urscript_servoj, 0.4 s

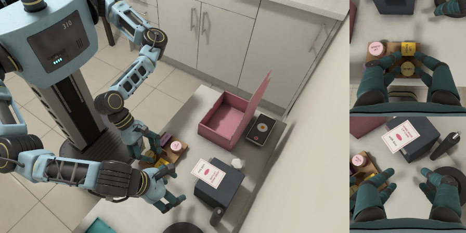R joints 64 25 -42 60 70 -76 55, 674 -152 101, 34 46 -82, 82 -57 1, 52, tips 19 -34 131, 19 34 131, -19 34 131, -19 -34 131. L joints 71 1 -85 85 -147 88 -8, 538 -83 60, 61 1 -79, 0 -100 -1, 23, tips 19 20 131, 19 -20 131, -19 -21 132, -19 22 132. Torso joints 586. Base. Camera 824 -335 755, -36 49 -80, 82 57 -2
servoj([1.1123, 0.4320, -0.7375, 1.0559, 1.2148, -1.3331, 0.9594]) # right
rq_move(137) # right
set_thumb([0.019, -0.034, 0.131]) # right
set_index([0.019, 0.034, 0.131]) # right
set_middle([-0.019, 0.034, 0.131]) # right
set_ring([-0.019, -0.034, 0.131]) # right
servoj([1.2472, 0.0214, -1.4802, 1.4782, -2.5610, 1.5313, -0.1376]) # left
rq_move(202) # left
set_thumb([0.019, 0.020, 0.131]) # left
set_index([0.019, -0.020, 0.131]) # left
set_middle([-0.019, -0.021, 0.132]) # left
set_ring([-0.019, 0.022, 0.132]) # left
set_torso([0.586])
set_base([0.000, 0.000, 0.0000])

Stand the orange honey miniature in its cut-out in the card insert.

rq_move(136) # right
set_ring([-0.019, -0.033, 0.131]) # right
servoj([1.2313, 0.0214, -1.4913, 1.4672, -2.5711, 1.5148, -0.1253]) # left
rq_move(201) # left
set_middle([-0.019, 0.000, 0.124]) # left
set_ring([-0.019, 0.001, 0.124]) # left
